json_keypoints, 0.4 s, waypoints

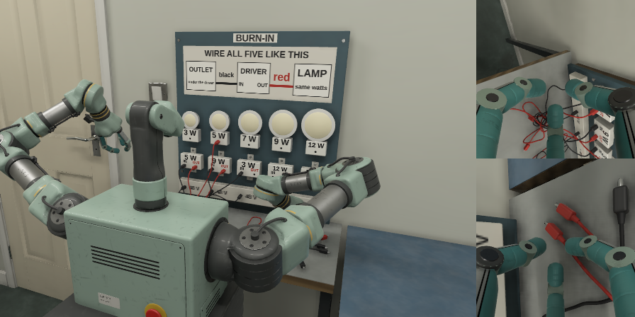R 562 -249 45, 52 -49 -70, -50 48 -72, 24, tips 0 -20 147, 17 10 147, -17 10 147. L 469 423 273, 56 -1 -83, 77 37 51, 24, tips 0 20 146, 17 -10 147, -17 -10 147. Base. Camera -505 -367 583, 91 32 -28, 34 -94 2
{"right": {"points": [499.2, -189.5, 128.8, 573.0, -259.0, 61.0, 551.1, -238.0, 29.6], "thumb": [0.0, -19.8, 146.7], "index": [17.2, 9.9, 146.6], "middle": [-17.2, 9.9, 146.7]}, "left": {"points": [402.2, 424.2, 373.2, 486.0, 431.7, 284.8, 452.0, 415.2, 262.1], "thumb": [0.0, 20.1, 146.4], "index": [17.2, -10.0, 147.0], "middle": [-17.3, -10.3, 146.9]}, "base": [0.0, 0.0, 0.000]}

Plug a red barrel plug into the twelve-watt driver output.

{"right": {"points": [499.3, -191.9, 128.6, 573.1, -261.4, 60.8, 551.1, -240.4, 29.3], "thumb": [0.0, -20.0, 146.8], "index": [17.1, 10.4, 147.0], "middle": [-17.0, 10.4, 146.9]}, "left": {"points": [402.7, 422.3, 374.7, 486.4, 430.2, 286.4, 452.7, 413.9, 263.8], "index": [17.1, -10.0, 147.2], "middle": [-17.3, -10.3, 147.1]}}
